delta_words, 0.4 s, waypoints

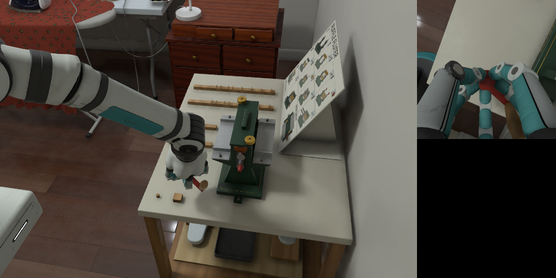R -98 747 695, -12 91 39, 71 36 -60, 18, tips 0 -15 144, 17 -4 146, 13 13 144, -12 13 145, -16 -5 145. Base. Camera 835, -3 67 74, 100 5 0

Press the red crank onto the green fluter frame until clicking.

R right 47 up 5 near 21 tipaway 19 cw 18 tipleft 14 close 15t500514491i473501482m483489488r517485486l525504484 B500500500
